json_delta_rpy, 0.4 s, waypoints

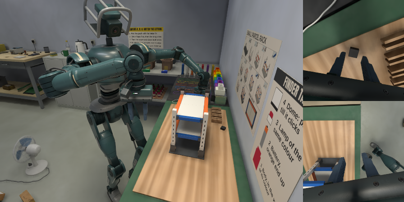R 519 -209 305, 0 0 -100, -75 -66 0, 41. L 399 477 57, 0 -1 -100, 99 -12 0, 39. Base. Camera 955 -553 645, -65 62 -45, 70 72 -3

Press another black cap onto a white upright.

{"right": {"position": {"x": 0.0, "y": -0.1, "z": 0.0}}, "left": {"position": {"x": -0.2, "y": 0.1, "z": -5.3}, "rotation": {"roll": 0.1, "pitch": 0.0, "yaw": -0.1}}, "base": {"forward": 0.0, "left": 0.1, "turn_left": 0.0}}
